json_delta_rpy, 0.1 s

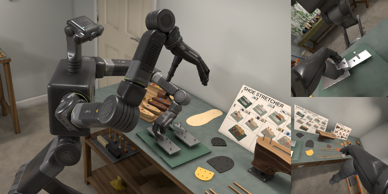R 423 -307 578, 0 0 -100, 100 0 0, 96, tips 15 -12 123, 21 106 124, 4 106 125, -13 107 122, -28 104 102. L 414 100 73, -2 1 -100, 87 50 -1, 18, tips 15 -30 124, 24 -64 126, 6 -61 125, -10 -43 56, -22 -42 51. Base. Camera 212 -1266 1022, 7 88 -47, 100 -5 6

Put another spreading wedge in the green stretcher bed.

{"left": {"grip": 0.04, "thumb": {"thumb_x": -1.0, "thumb_y": 10.0, "thumb_z": 4.0}, "index": {"index_x": 1.0, "index_y": -6.0, "index_z": 2.0}, "middle": {"middle_x": 0.0, "middle_y": -4.0, "middle_z": 1.0}}}
